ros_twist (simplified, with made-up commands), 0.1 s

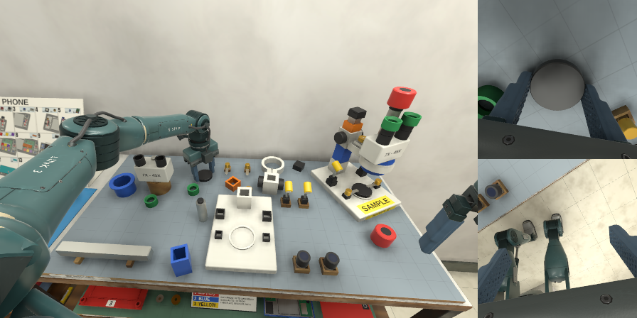R 358 -213 1063, 0 0 -100, 0 -100 0, 110. L 596 360 829, 1 0 -100, 90 -44 1, 56. Base. Head 22 38. Camera 110 32 1334, 74 29 -61, 37 -93 0

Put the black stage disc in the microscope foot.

right_twist: {linear: {x: 0.000, y: 0.000, z: 0.000}, angular: {x: 0.00, y: 0.00, z: 0.00}}
right_gripper: {position: 0.110}
left_twist: {linear: {x: 0.000, y: 0.000, z: 0.039}, angular: {x: 0.00, y: 0.00, z: 0.00}}
left_gripper: {position: 0.048}
cmd_vel: {linear: {x: 0.000, y: 0.000}, angular: {z: 0.00}}
head: {pan: 0.00, tilt: 0.00}
